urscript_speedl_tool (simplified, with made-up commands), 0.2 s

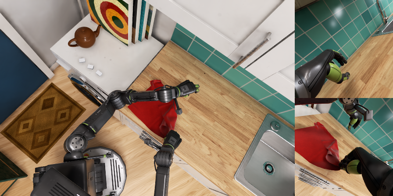R 220 1047 101, 6 99 8, 58 -10 81, 0, tips 13 45 125, 24 49 125, 3 45 125, -10 43 56, -22 42 51. L 355 1007 351, 45 88 17, -79 48 -39, 31, tips 15 -24 124, 24 -70 126, 7 -70 126, -10 -40 66, -22 -40 59. Camera 2083, 10 95 29, 99 -10 0

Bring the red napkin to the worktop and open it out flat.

right: speedl(in_tool([-0.011, -0.037, 0.027, 0.06, 0.01, 0.04]), a=5)
right: rq_move(253)
right: set_thumb([0.000, 0.000, 0.000])
right: set_index([0.000, 0.000, 0.000])
right: set_middle([0.000, 0.000, 0.000])
right: set_ring([0.000, 0.000, 0.000])
right: set_little([0.000, 0.000, 0.000])
left: speedl(in_tool([0.038, 0.064, 0.011, -0.34, 0.15, 0.61]), a=5)
left: rq_move(172)
left: set_thumb([0.000, 0.000, 0.000])
left: set_index([0.000, 0.000, 0.000])
left: set_middle([0.000, 0.000, 0.000])
left: set_ring([0.000, 0.000, 0.000])
left: set_little([0.000, 0.005, 0.002])
